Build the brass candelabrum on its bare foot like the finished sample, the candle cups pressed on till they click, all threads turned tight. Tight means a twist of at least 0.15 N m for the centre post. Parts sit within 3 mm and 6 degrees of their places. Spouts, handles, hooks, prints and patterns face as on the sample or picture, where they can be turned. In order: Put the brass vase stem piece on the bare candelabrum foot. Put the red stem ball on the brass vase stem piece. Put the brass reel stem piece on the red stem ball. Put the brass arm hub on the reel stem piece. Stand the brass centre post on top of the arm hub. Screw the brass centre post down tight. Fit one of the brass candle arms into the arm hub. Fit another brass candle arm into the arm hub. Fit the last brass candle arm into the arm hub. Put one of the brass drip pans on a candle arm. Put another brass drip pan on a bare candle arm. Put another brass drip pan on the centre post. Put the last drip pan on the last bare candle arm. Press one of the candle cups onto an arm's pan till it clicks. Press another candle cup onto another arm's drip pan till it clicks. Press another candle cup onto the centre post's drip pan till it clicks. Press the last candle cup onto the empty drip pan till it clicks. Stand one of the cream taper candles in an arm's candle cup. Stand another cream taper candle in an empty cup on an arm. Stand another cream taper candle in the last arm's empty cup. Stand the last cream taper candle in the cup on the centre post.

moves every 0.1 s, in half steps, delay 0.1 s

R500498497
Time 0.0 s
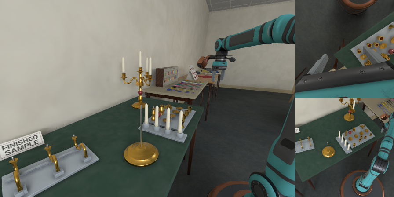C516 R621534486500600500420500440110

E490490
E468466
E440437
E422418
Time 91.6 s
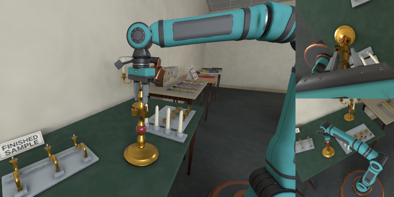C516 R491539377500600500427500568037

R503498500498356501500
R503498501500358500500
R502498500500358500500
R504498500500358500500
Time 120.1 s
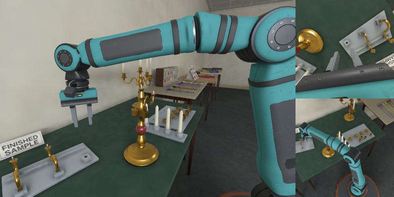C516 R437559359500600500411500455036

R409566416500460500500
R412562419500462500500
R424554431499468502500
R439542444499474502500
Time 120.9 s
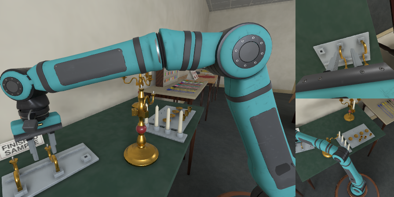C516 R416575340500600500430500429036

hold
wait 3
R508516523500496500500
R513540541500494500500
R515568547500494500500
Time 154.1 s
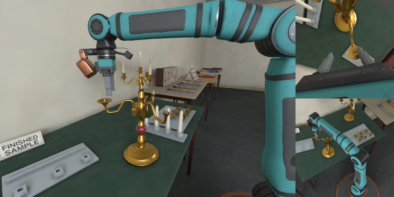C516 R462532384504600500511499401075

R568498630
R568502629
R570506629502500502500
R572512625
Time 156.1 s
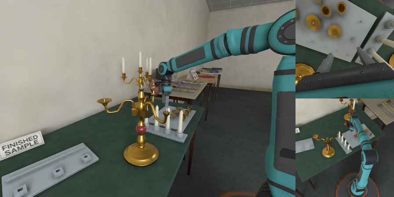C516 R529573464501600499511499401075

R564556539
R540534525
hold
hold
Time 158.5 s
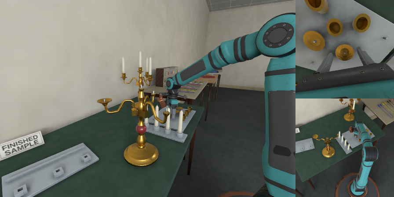C516 R541596472500600500511500401075

hold
R500498498500500500460
R500498498500500500460
R500498498500500500460
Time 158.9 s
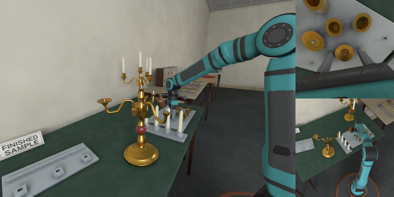C516 R541597472500600500511500401062

R502498498500500500460
R502496498500500500490
R502496498500500500490
R500498500500500500490
R500498500
hold
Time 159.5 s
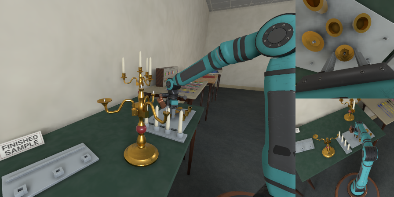C516 R541597472500600500511500401055

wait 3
R500472498
R499444494
R495418475
R489408451
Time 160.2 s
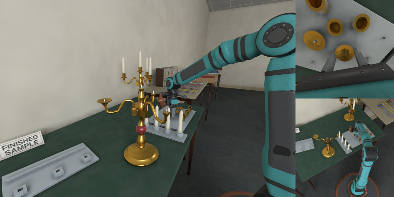C516 R541594472500600500511500401055

R484406424
R481402403
R478402393
R476400389502500502500
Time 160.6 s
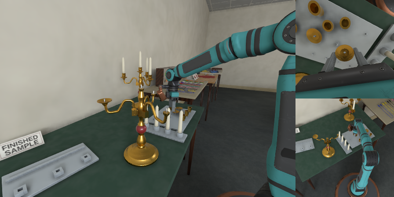C516 R539579462500600500511500401055

R476402391
R476402391
R476402389
R476402389
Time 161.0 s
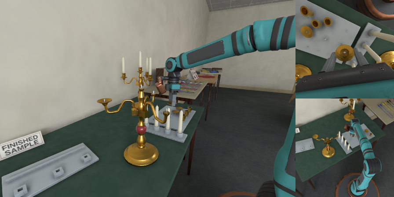C516 R535563444499600501511501401055

R477402387
R475406386500500502500
R475410382
R474418378
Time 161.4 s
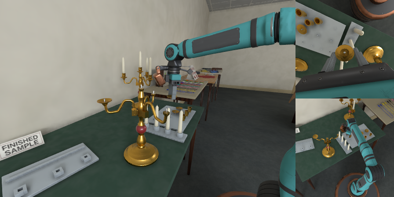C516 R531548426499600501511502401055

R474424374
R472430370
R471436368500500502500
R471444364
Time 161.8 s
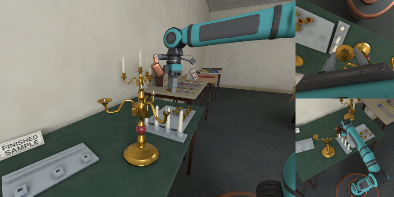C516 R526535406499600502511502401055

R469452362
R470456360500500502500
R470460360
R470462358
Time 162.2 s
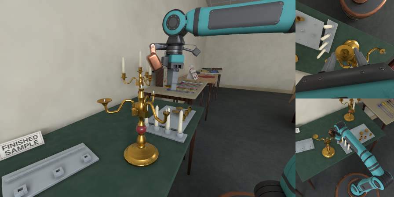C516 R522527384498600503511503401055

R470464358500500502500
R469466362
R473470378
R479476403
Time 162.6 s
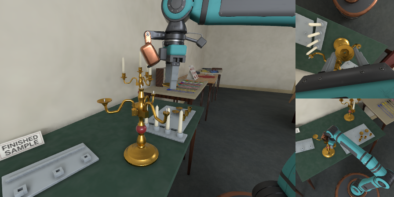C516 R517521361497600504511504401055

R487484438
hold
R497496488
R500498496
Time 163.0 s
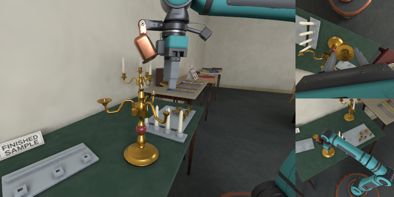C516 R514518349497600503511503401055

hold
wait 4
R504498500
hold
hold
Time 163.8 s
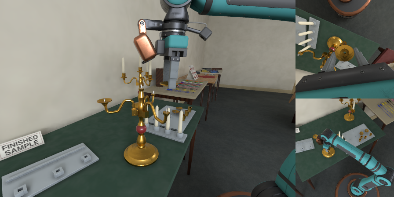C516 R514518348497600503511503401055

R502498498
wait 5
R502522500502500500500
R500548502
R500574502
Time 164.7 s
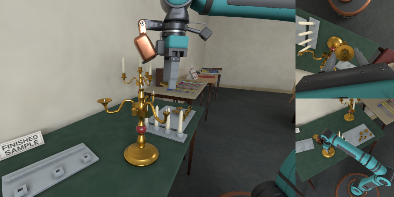C516 R514519348497600503511503401055

R500584502502500500500
R500574502
R500556502
R500540502
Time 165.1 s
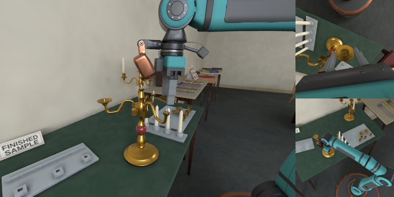C516 R513531349497600504511504401055

R502530500
R502518500
hold
hold
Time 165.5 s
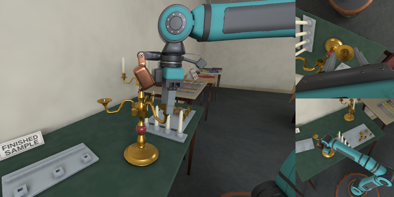C516 R513537349497600504511504401055

hold
R502504498
R500508498500500500517
R500508498
hold
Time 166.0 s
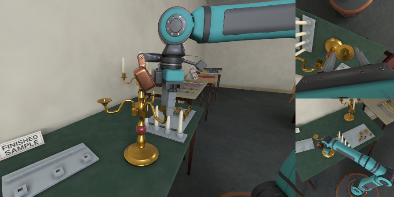C516 R513538349497600504511504401069

hold
hold
hold
R506470505
R510446517
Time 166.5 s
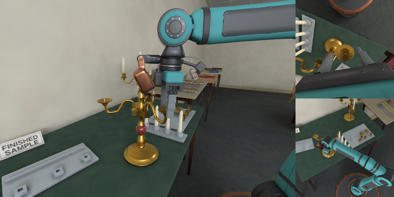C516 R513539349497600504511504401072

R520444553500502500500
R530466592500504500503
R537486623498506498500
R538498635
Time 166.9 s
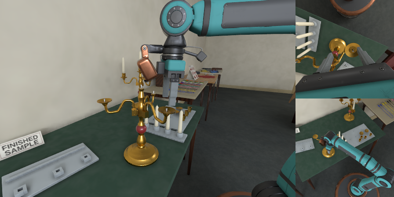C516 R516532358497600504510504401075

R539506636500506498500
R540516636500506500500
R541526634
R540534633500504500500
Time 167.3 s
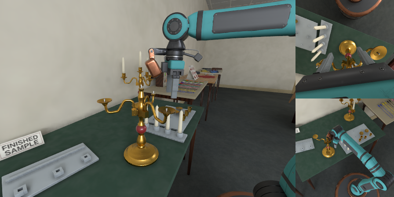C516 R522533380498600502507503400075

R540544631500504498500
R538550629502504498500
R537556626502504498500
R538560626502504498500
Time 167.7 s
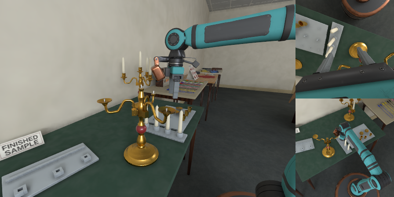C516 R528540402498600502505502400075

R537562626500504498500
R537562625500504500500
R536562625500504500500
R537560625500504500500
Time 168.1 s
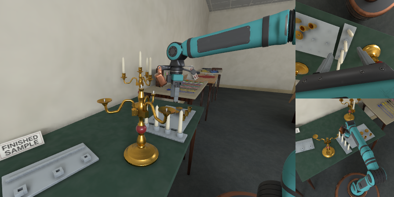C516 R533550422499600501502501400075

R536560625500504498500
R536560625502504498500
R537562624502504498500
R538562624502504500500
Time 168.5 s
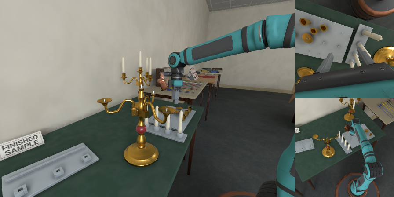C516 R538559440499600501500501400075

R536562624500504500500
R537562624500504500500
R536560623500504498500
R537560623500504498500
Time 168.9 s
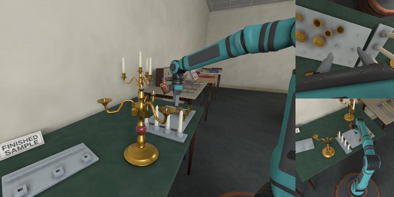C516 R545570463499600500498500400075

R535560623500504498500
R534558621500504500500
R530550603500504500500
R524540581
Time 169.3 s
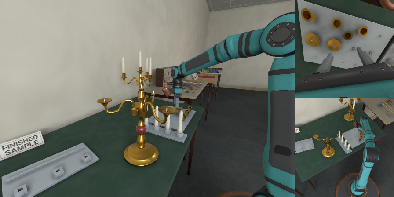C516 R550580483500600499495499400075

R514524547
R507510524
hold
hold
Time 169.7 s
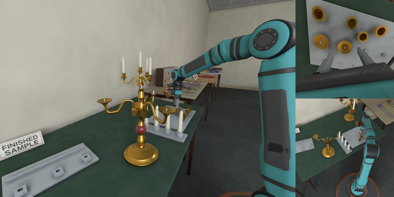C516 R553584491500600499494499400075

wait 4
R498498496
hold
hold
hold
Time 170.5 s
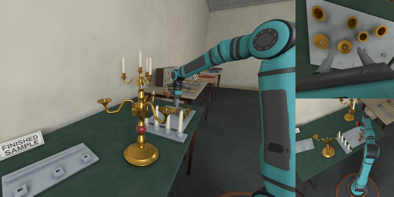C516 R553584491500600500494500400075

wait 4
R500516500
R498536500
R498552500
R498554498
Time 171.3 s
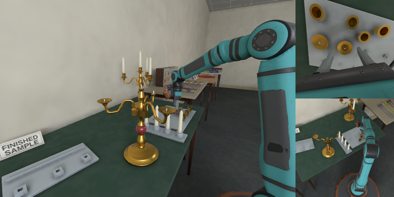C516 R552588491500600500494500400075

R500546498
R502536496
R502522498
hold
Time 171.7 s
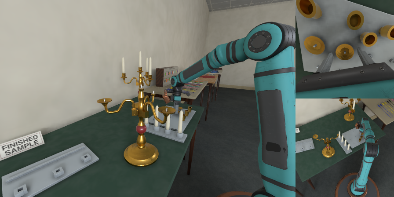C516 R552596491500600500494500400075

R500502498
hold
R500498498502500500460
R500498498502500500460
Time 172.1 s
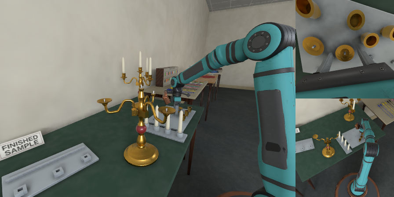C516 R552597491500600500494500400073

R500498498500500500460
R500498498500500500490
R500498498500500500490
R500498498500500500490
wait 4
R500472498
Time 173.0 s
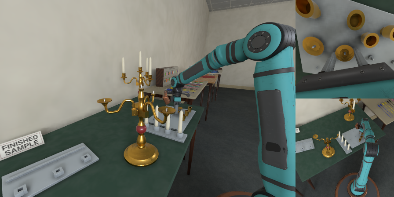C516 R552597491500600500494500400054

R498446496
R489424477
R477416455
R462414428
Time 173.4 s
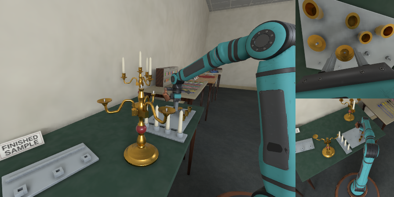C516 R551589490500600500494500400054

R453414410
R446414399
R446414395
R446416395
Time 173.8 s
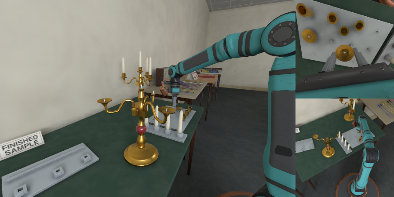C516 R544576476500600500495500400054

R446414395
R446414395
R444414395
R446416395
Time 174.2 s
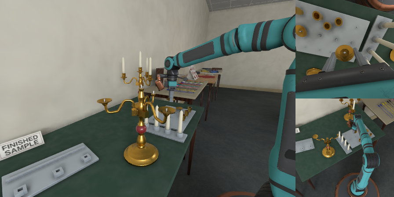C516 R536564461500600500495500400054

R446416395
R446416395
R444414395
R444416395
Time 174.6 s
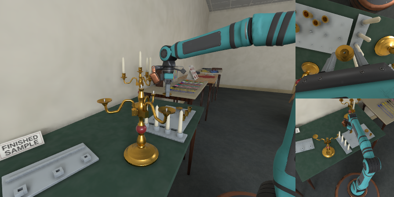C516 R526548442500600500495500400054

R446416395
R446416395
R446416395
R444418395
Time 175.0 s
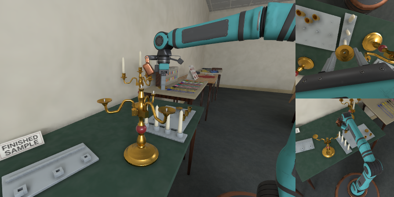C516 R517535425500600500495500400054

R444420393
R442422391
R442424391
R442428389
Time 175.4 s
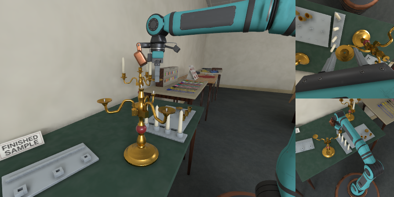C516 R508522408500600500495500400054

R442430389
R442432387
R442436389
R451444403
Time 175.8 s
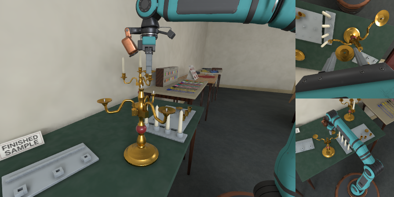C516 R498511390500600500495500400054

R460456422
R475472451
hold
hold
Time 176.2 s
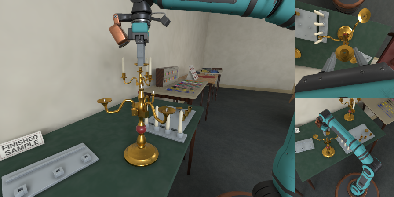C516 R491505377500600500495500400054

hold
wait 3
R506498502
hold
hold
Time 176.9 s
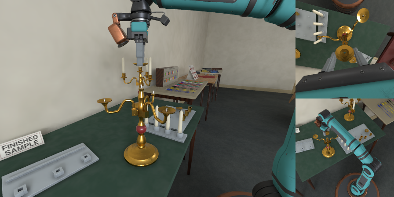C516 R491505377500600500495500400054

hold
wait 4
R504522500
R504546500
R504574500
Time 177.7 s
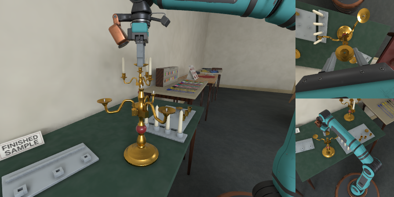C516 R492506377500600500495500400054

R504582500
R504572498
R504554498
R504538498
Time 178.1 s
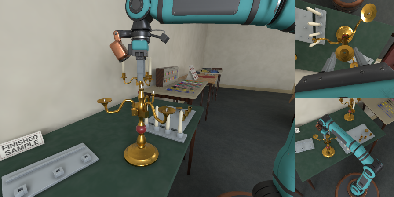C516 R492519377500600500494500400054

R502528500
R502518500
hold
hold
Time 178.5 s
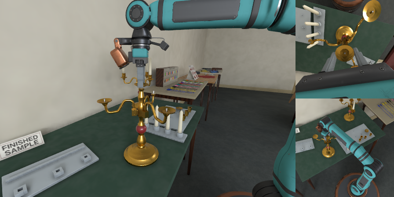C516 R492524377500600500495500400054

hold
R504502500
R504508500500500500518
hold
hold
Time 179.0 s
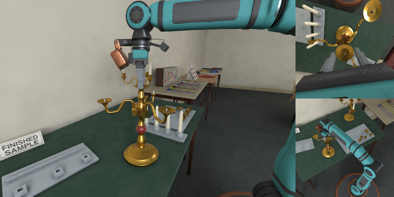C516 R492525377500600500495500400070

hold
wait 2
R506472504
R511448515
R529444548
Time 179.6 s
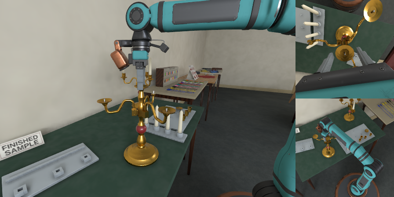C516 R492525377500600500495500400072

R549462583500500500503
R564484611
R569496620
R571506622
